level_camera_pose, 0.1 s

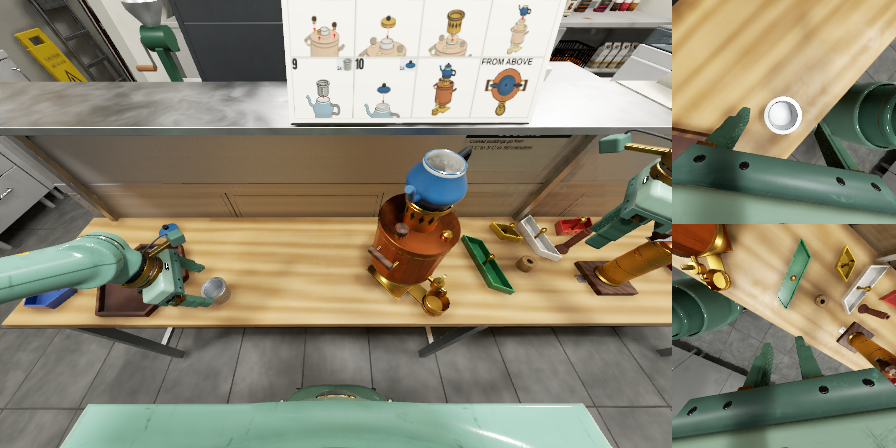R 462 319 230, 1 100 -2, 71 1 71, 32. L -322 512 220, 34 92 19, 51 -1 -86, 91. Base. Head 0 52. Camera 602, 0 78 62, 100 0 0
R616580307501600498571501571032 L419628305534592519551499414091 B500500500 E500500

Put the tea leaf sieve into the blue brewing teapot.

R616580308 L420632306534592519551499414091
